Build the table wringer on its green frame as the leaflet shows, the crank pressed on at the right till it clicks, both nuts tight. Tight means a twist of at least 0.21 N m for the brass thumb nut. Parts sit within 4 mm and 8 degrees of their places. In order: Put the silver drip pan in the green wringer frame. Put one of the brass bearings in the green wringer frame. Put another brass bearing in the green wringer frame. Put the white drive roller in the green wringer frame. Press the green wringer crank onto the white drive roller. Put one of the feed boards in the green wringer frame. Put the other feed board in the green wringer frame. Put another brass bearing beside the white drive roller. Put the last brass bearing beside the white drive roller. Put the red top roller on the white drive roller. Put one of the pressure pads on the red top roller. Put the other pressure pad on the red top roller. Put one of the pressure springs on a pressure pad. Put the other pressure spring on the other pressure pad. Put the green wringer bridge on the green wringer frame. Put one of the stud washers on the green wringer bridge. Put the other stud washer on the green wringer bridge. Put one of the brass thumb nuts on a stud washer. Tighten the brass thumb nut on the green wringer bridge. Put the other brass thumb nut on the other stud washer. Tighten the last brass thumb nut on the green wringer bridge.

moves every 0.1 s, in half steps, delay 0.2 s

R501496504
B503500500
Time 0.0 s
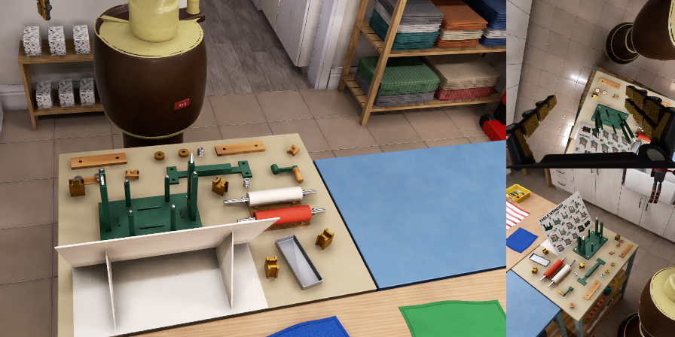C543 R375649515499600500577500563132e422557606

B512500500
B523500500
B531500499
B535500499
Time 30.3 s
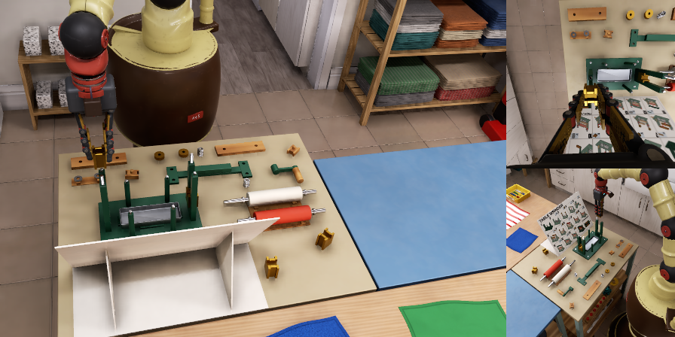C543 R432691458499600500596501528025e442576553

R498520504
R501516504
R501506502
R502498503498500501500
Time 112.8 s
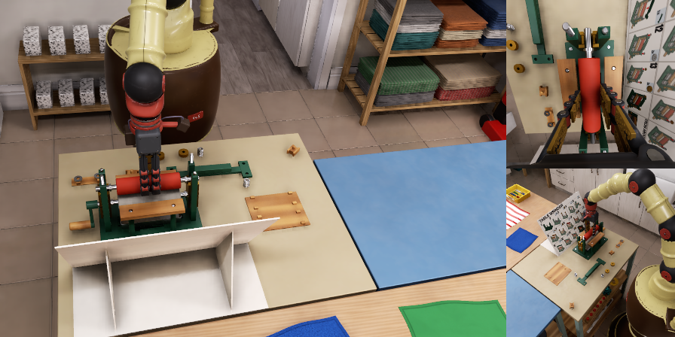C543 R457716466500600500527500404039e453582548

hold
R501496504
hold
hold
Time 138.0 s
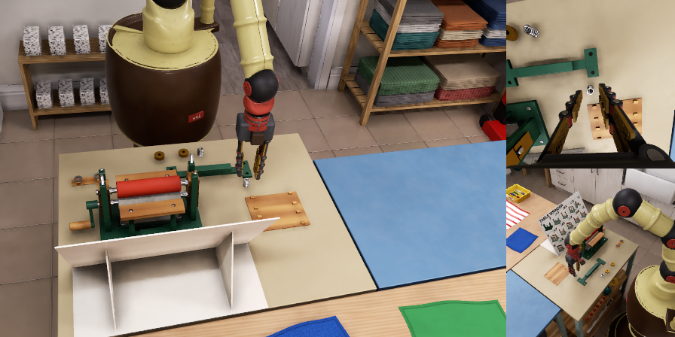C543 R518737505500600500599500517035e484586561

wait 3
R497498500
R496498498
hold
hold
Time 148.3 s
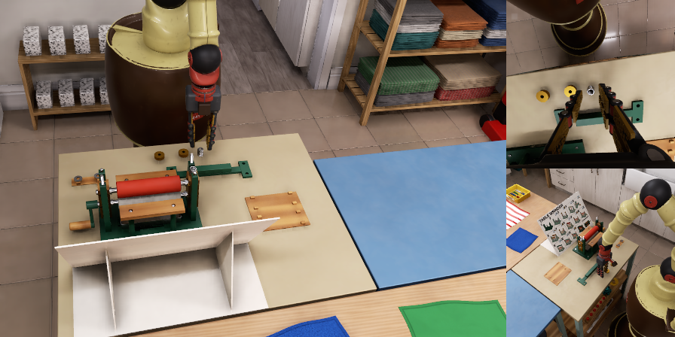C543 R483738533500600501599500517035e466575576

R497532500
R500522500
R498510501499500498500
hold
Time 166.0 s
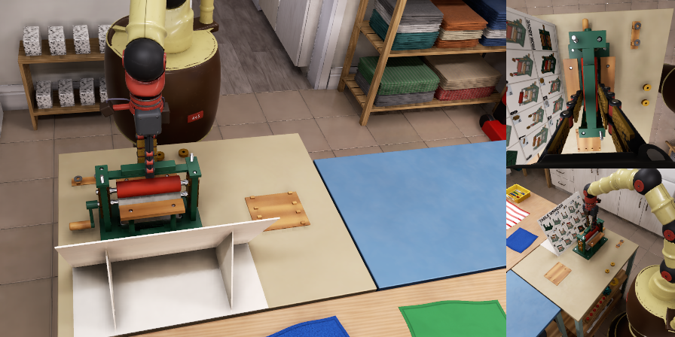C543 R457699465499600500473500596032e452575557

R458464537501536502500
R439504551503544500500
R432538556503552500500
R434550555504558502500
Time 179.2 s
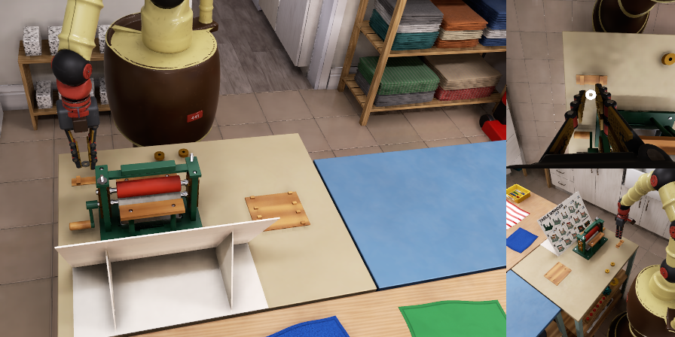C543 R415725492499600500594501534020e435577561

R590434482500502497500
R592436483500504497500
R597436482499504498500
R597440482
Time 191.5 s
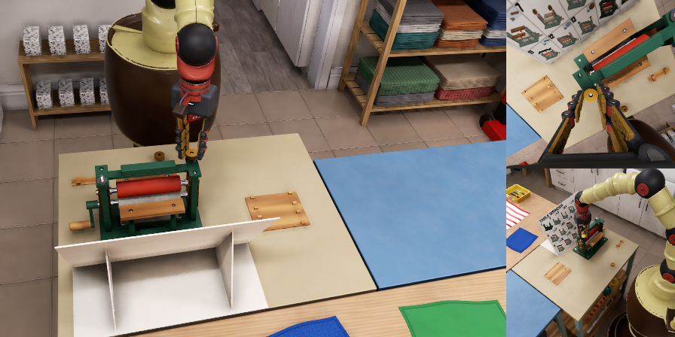C543 R481699478499600499404500527028e462572564

R500498503499618498500
R500498503499618498500
R500498503499620498500
R501498504499620498500
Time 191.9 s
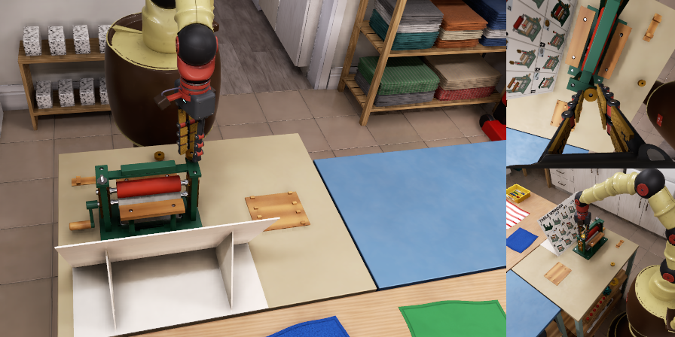C543 R481699478499600499455500589028e462572564

R501498504499620498500
R501498504499618498500
R501498504497618500500
R501498504497620500500
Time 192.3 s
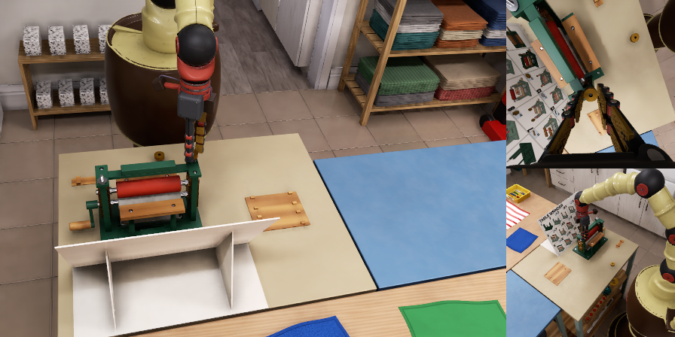C543 R481699477499600499539501592028e462572564

R502498503499620498500
R502498503499618498500
R502498503499618498500
R502498503499620498500
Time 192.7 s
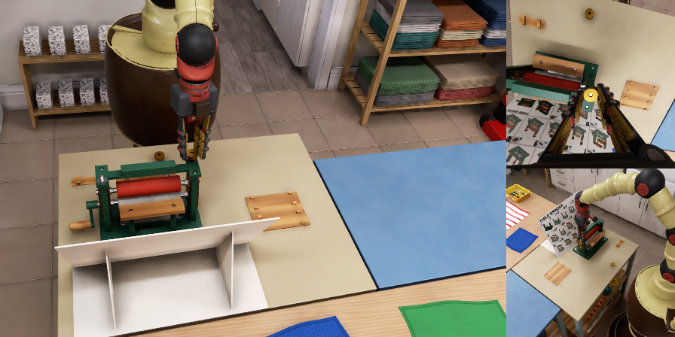C543 R481699478499600499595501531028e462572564

R502498503499620498500
R502498503499618498500
R502498503499618498500
R502498503499620498500
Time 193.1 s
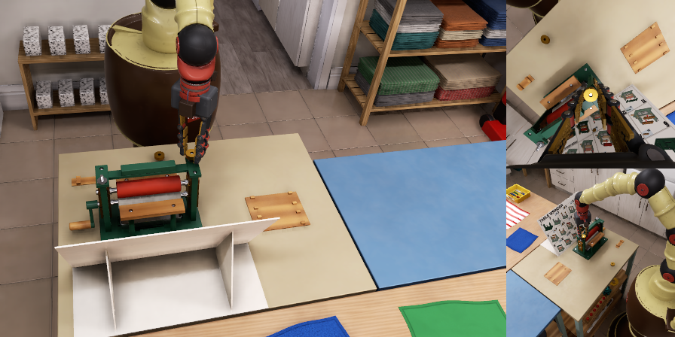C543 R481699478499600499586501448028e462572564

R502498503498620497500
R502496503498618497500
R501496502499618498500
R501496502499620498500
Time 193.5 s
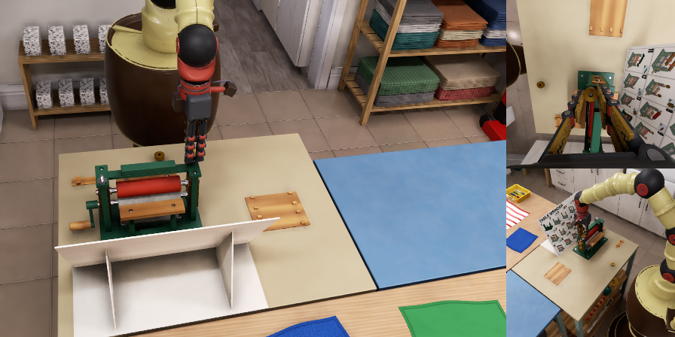C543 R481699478499600499517499401028e462572564

R501496502497620500514
R501496502497618500509
R501496502499610498500
R501496502499572498500
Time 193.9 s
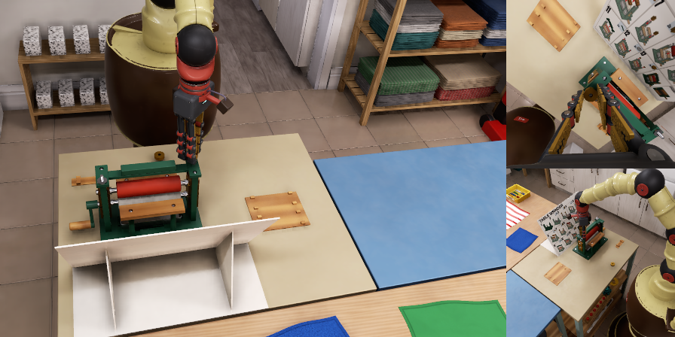C543 R481699478499600499437499423028e462572564

hold
R501496504498504501500
hold
R500496503500500500500
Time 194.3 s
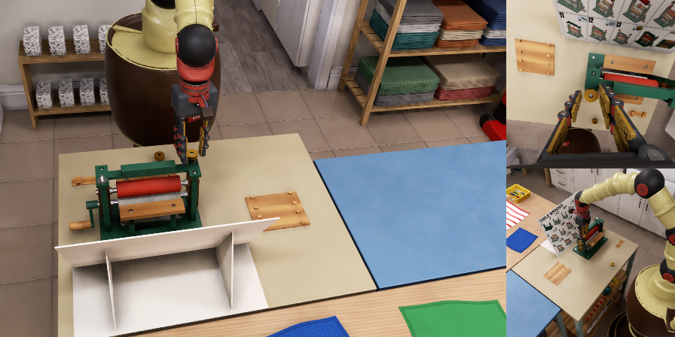C543 R481699477500600499410499456037e462572564

hold
R500498503
hold
hold
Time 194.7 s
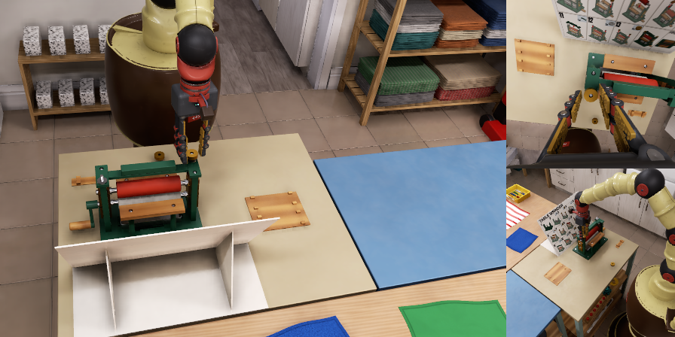C543 R481699477499600499410499456037e462572564

R500496503500450500500
R500496503500400500500
R500496503500378500500
R500496503500376500500
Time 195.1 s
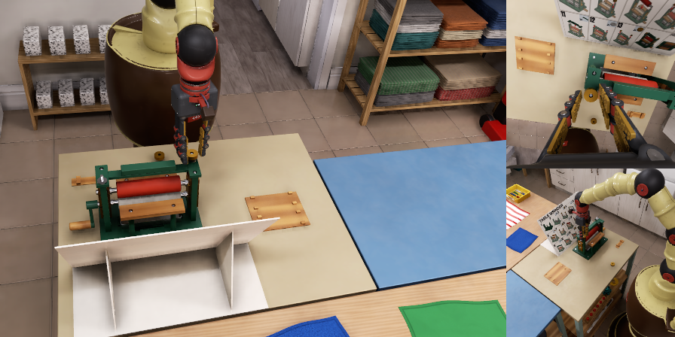C543 R481699477499600499423499436037e462572564

R500496503500376500500
R500496503500376500500
R500496503498376501500
R500496503498374501500
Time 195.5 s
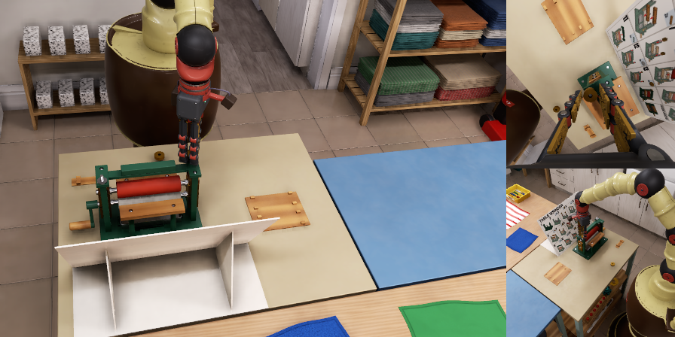C543 R481699477500600499501499400037e462572564

R501496504501374502500
R501498504501376502500
R500498503500376500500
R500496503500376500500
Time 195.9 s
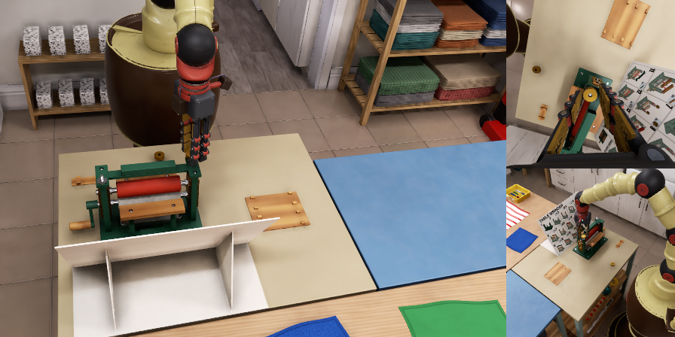C543 R481699478499600499579500439037e462572564

R500496503500376500500
R500496503500376500500
R500496503500376500500
R500496503498376501500
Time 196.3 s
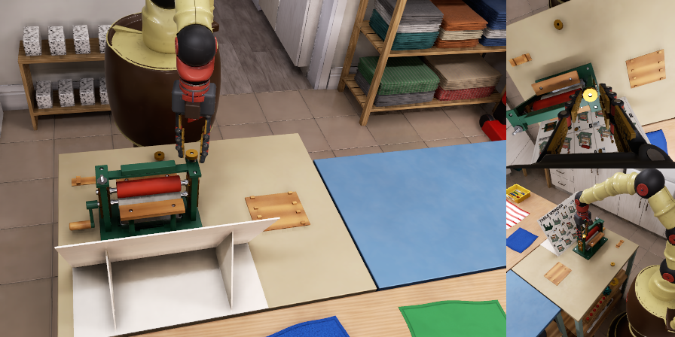C543 R481699478500600500597500523037e462572564

R500496503498376501500
R500496503500376500500
R500496503500374500500
R500498503500374500500
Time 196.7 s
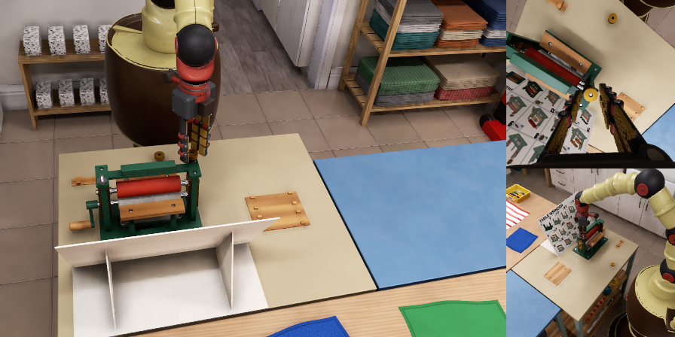C543 R481699477500600499543501590037e462572564

R501498504498376501500
R501496504498376501500
R501496504500376500500
R500496503500376500477
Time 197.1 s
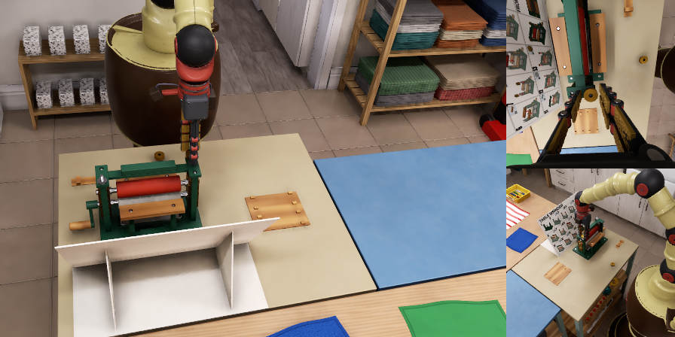C543 R481699477500600499456500590037e462572564

R500498503500376500500
R500496503500384500500
R500496503500426500500
R501496502500470500500
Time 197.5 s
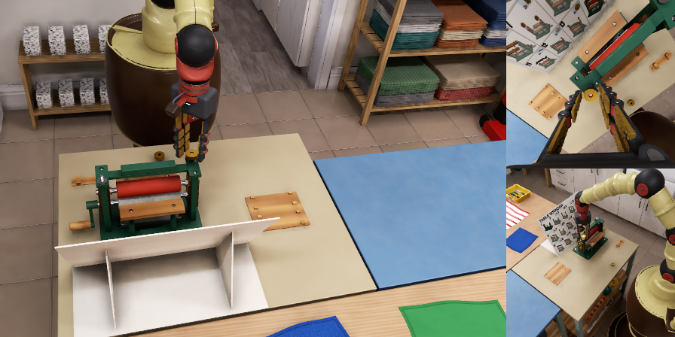C543 R481699478500600500402500522037e462572564

hold
hold
hold
hold
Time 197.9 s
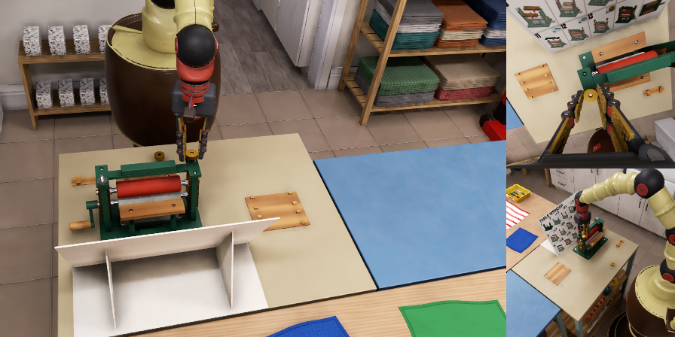C543 R481699477500600500400500499028e462572563

R500496503498550501500
R500496503498600501500
R500496503500624500500
R500496503500624500500
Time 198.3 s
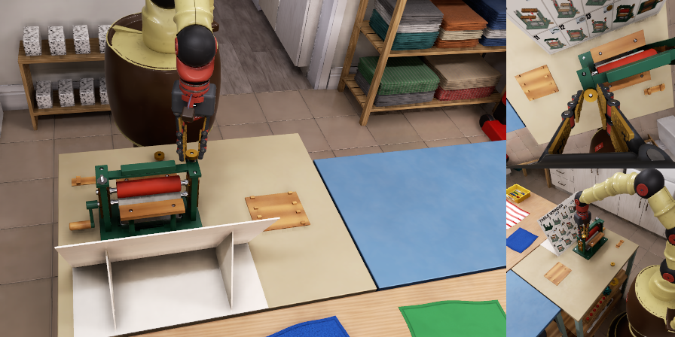C543 R481699477499600500402500522028e462572564

R501496504500624500500
R501496504500624500500
R501496504500624500500
R502496503500624500500
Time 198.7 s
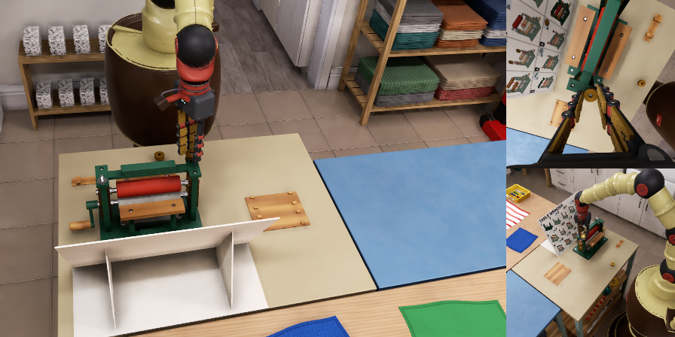C543 R481699477499600500456500590028e462572564

R501496502499626498500
R501496502499626498500
R501496502500624500500
R501496502500624500500
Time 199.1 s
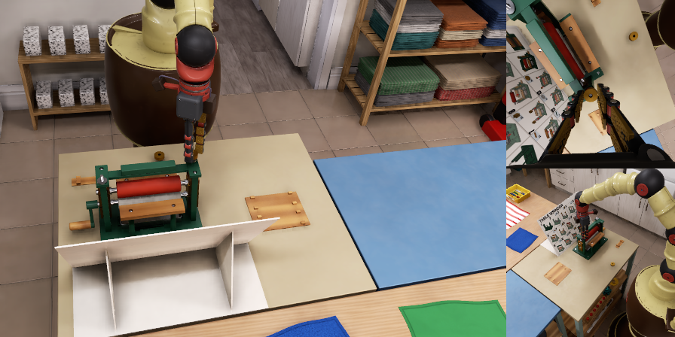C543 R481699478500600500543500590028e462572564

R501496502500624500500
R501496502497624500500
R501496502497624500500
R501494502500626500500
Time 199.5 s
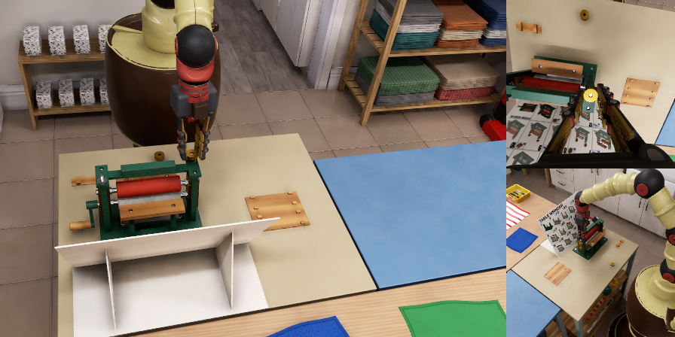C543 R481699478499600500597500523028e462572563

R501494502500626500500
R501494502499624498500
R501494502497624500500
R501494502498624501500
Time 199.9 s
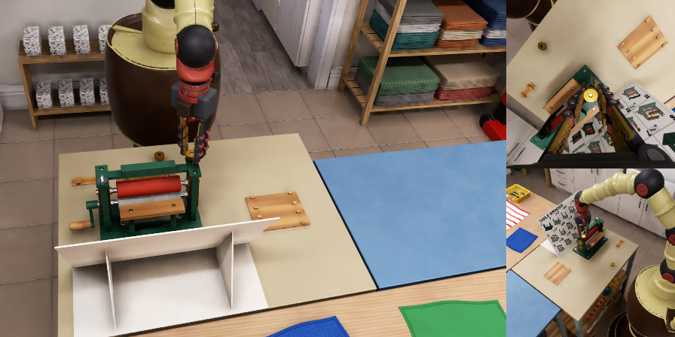C543 R481699478500600500579500438028e462572563

R500494503498624501500
R500494503499624498500
R500494503499626498500
R500494503498626501515
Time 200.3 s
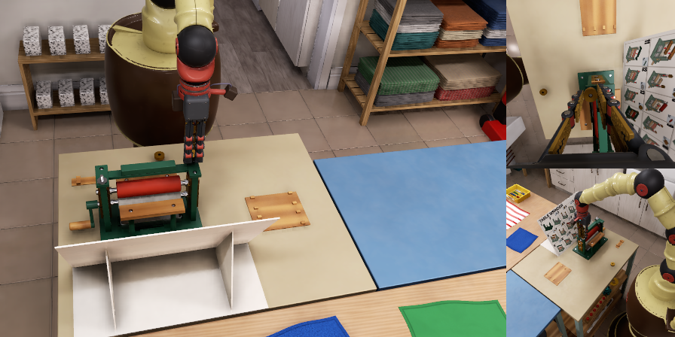C543 R481699478499600500501500400028e462572564

R500494503498624501509
R500494503500616500500
R500494503500574500500
R500494503498530501500
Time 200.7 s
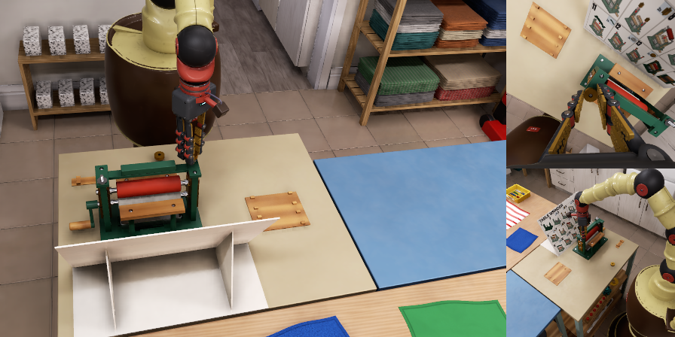C543 R481699477500600500423499436028e462572564

hold
hold
hold
hold
